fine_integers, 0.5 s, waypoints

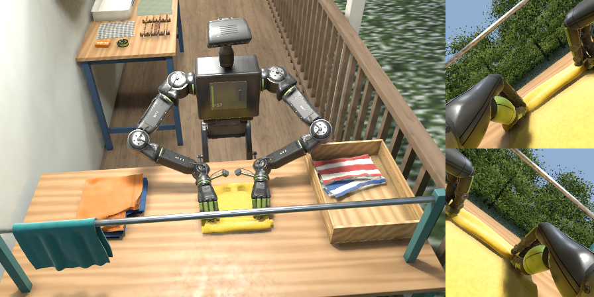R 550 -90 832, 68 11 -72, 71 12 69, 0, tips 18 34 125, 24 49 125, 4 48 126, -12 47 122, -28 49 110. L 548 74 830, 68 -12 -73, -72 12 -69, 0, tips 14 -39 124, 18 -47 124, 3 -52 127, -13 -47 122, -28 -49 110. Base. Camera 1586 -81 2119, -75 2 -66, 6 100 -3
55001,-9029,83178,16339,19391,7781,0,1758,3407,12466,2438,4941,12542,403,4813,12572,-1246,4653,12187,-2776,4940,10952,54810,7355,83028,-16433,19458,-7792,0,1362,-3898,12384,1777,-4713,12427,304,-5197,12711,-1259,-4685,12192,-2790,-4878,10959,0,0,0

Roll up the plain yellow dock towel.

56178,-9083,83164,16286,19407,7676,0,1773,5734,11593,1966,3595,11985,424,4157,12262,-1244,4715,12181,-2771,4936,10952,56053,7387,83003,-16362,19551,-7727,0,1757,-5902,11586,1968,-3650,11993,412,-4392,12224,-1255,-4741,12181,-2783,-4875,10959,37,0,0
